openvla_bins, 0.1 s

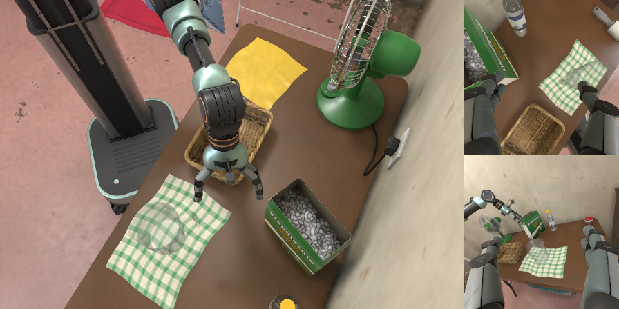R -486 164 748, 99 16 2, -16 98 -8, 126, tips 0 -75 146, 12 74 147, -12 74 147. L -8 87 858, 5 75 66, -99 10 -4, 118, tips 0 68 146, 12 -67 147, -12 -67 147. Camera 1087, -5 -40 -91

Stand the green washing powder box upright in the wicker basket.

128 128 128 128 128 128 255 128 128 128 128 128 128 128 128 128 141 126 116 127 125 117 247 128 129 128 128 128 128 128 128 128
